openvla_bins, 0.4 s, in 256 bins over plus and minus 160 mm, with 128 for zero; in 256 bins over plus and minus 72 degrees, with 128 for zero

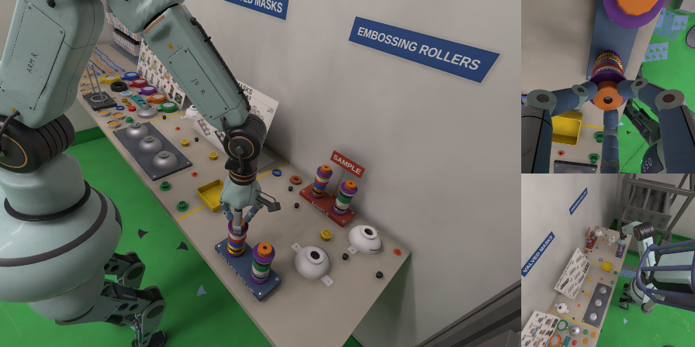R -56 121 661, -11 76 64, -90 20 -39, 27, tips 0 -22 146, 19 9 146, -17 14 146. Base. Camera 678, 11 -76 -65

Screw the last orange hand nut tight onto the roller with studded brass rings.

128 128 128 128 128 128 68 127 112 133 150 130 136 115 146 135 128 128 128
